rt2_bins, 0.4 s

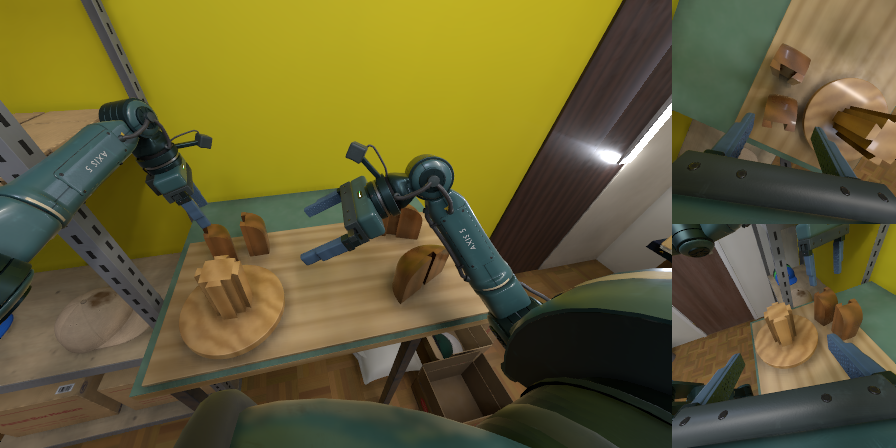R 418 -112 228, 29 82 -49, 94 -33 0, 110. L 630 81 178, 1 -21 -98, -100 -7 1, 76. Base. Head -22 40. Camera 108 -32 516, 70 -29 -65, -38 -93 0

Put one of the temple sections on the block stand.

0 128 128 128 128 128 128 0 131 129 100 129 127 133 80 128 128 128 128 128
